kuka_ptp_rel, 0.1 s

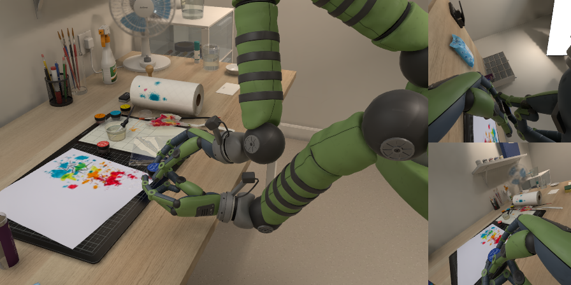R joints 19 44 13 130 54 -87 43, 600 -409 145, 78 -27 -57, -28 -96 7, 22, tips 16 13 147, 15 63 144, 6 36 69. L joints -43 99 4 68 14 -78 76, 603 -416 127, 41 -88 24, -91 -41 5, 29, tips 15 -8 146, 15 -69 143, 6 -35 80. Torso joints 473. Camera 821 330 646, -37 -78 -50, -90 43 1

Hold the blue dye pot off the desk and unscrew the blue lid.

R: GRIP(6.7)
L: GRIP(22.7)
L: SET_thumb({thumb_x 0.0, thumb_y -1.3, thumb_z 0.0})
L: SET_index({index_x 0.0, index_y 1.6, index_z -0.1})
